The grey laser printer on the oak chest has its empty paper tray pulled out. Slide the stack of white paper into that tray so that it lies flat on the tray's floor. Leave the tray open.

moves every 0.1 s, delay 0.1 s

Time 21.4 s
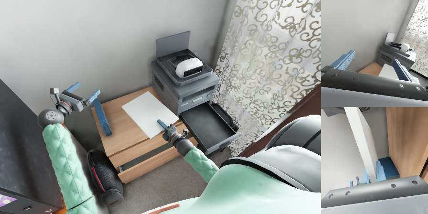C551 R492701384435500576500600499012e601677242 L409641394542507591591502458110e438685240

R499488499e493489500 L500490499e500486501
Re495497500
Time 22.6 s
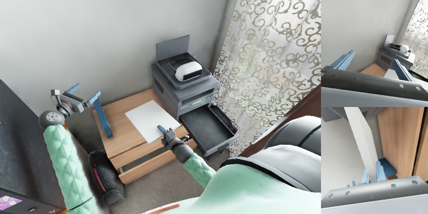C551 R493698372446523581511597479012e601675230 L409643394542507591591502458110e439686240

R505485466488508494500e490495472
R508484468489507494500e490495475
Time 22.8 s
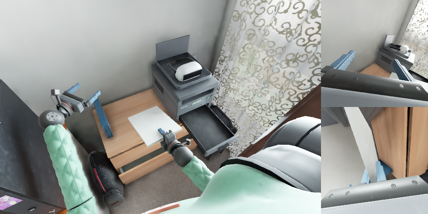C551 R494696364454536581515593467012e601673224 L409643394542507591591502458110e439686240

R514483469488507494500e493493478
R521483471489507494500e497493482
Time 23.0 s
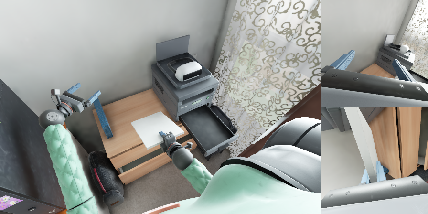C551 R497693357461548579518588456012e599672219 L409643394542507591591502458110e439686240

R531483479490506495500e508491491
R541483487491505495500e519489500
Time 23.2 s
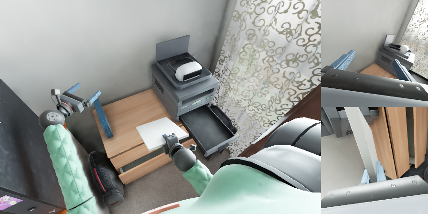C551 R502690352468558575520582446012e599670214 L409643394542507591591502458110e439685240

R549485500495503496500e532485510
R552488511498501498500e542481516
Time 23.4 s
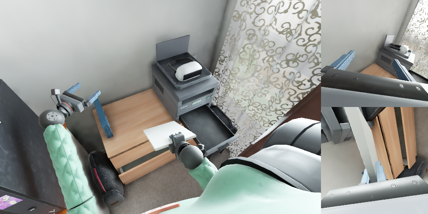C551 R512687350473565571522576438012e604668214 L409643394542507591591502458110e439686241

R553490518e546476520
R552490522502499500500e545473520
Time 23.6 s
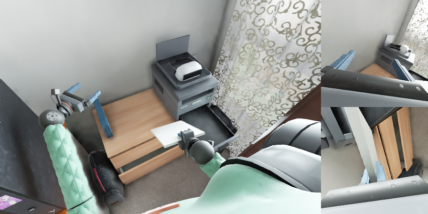C551 R523685353474567569522574437012e613664217 L409643394542507591591502458110e439686240

R552492522e544471518
R550491521503499500500e542469518
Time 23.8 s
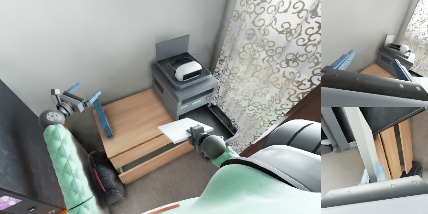C551 R533684358473567569523574437012e624658220 L408643394542507591591502458110e438686240

R550491521e541466517
R550491520502499500500e538465517
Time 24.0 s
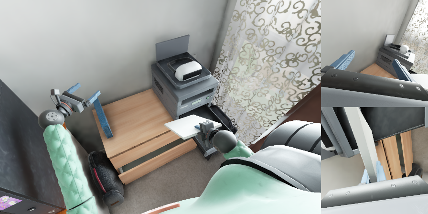C551 R544683362472567569524575438012e634650224 L408643394542507591591502458110e438686240

R552491521502499499500e537462518
R551492522502499499500e534462518
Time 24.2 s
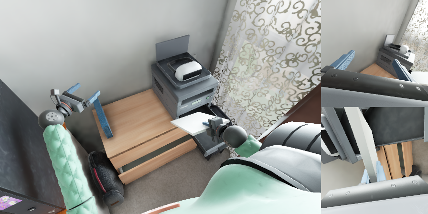C551 R555682367471567569524574438012e644642228 L408643394542507591591502458110e438685240

R546497522502499500500e528465518
R541502521503498500500e525467520
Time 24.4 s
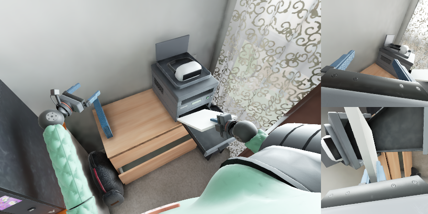C551 R563681371471567568525574438012e652633231 L408643394542507591591502458110e438686240

R531507519503497500500e519476520
R521511516503497501500e512485519
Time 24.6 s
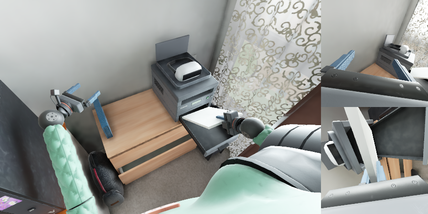C551 R573683377469566568527575440012e658625235 L408643394542507591591502458110e437686240

R513514512503497501500e507491519
R506515509503497501500e504496517
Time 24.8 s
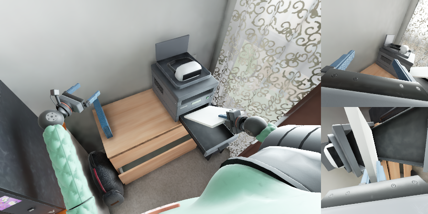C551 R577686380467565568528576441012e661621239 L408643394542507591591502458110e437686240

R502507504e500501512
R500500500502499500500e499502505
